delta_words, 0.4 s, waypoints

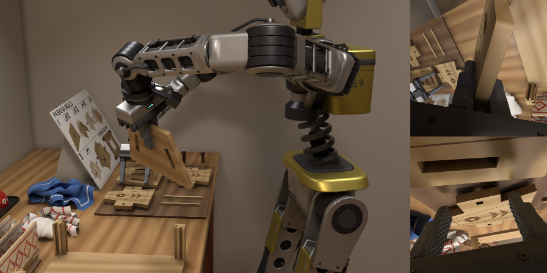R -229 592 1580, -5 77 -64, 100 0 -8, 69. L -117 321 1106, 13 90 41, -64 39 -66, 11. Base. Camera 1388, 0 27 96, 100 0 0

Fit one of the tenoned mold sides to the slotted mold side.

R down 19 near 10 tipaway 0 L right 0 tipaway 0 close 11 B500500500
